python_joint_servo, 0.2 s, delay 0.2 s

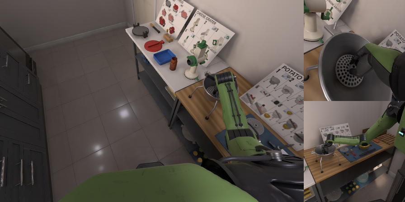R joints 19 30 77 -75 51, 544 -464 988, -2 0 -100, 56 -83 -1, 13, tips 16 29 124, 24 57 125, 7 58 124, -10 43 55. Torso joints 893. Base. Camera 119 -8 1633, 52 -5 -85, -10 -99 0
arm.servo_j([0.340, 0.524, 1.352, -1.318, 0.887])
arm.gripper.move(0.013)
arm.move_thumb(0.016, 0.029, 0.124)
arm.move_index(0.024, 0.057, 0.125)
arm.move_middle(0.007, 0.058, 0.124)
arm.move_ring(-0.010, 0.043, 0.055)
torso.move(0.893)
base.move(0.000, 0.000, 0.000)

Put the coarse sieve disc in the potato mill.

arm.servo_j([0.337, 0.520, 1.332, -1.289, 0.877])
arm.gripper.move(0.000)
arm.move_thumb(0.017, 0.049, 0.118)
arm.move_index(0.022, 0.050, 0.123)
arm.move_middle(0.006, 0.046, 0.118)
arm.move_ring(-0.010, 0.042, 0.056)
base.move(0.000, 0.000, -0.001)
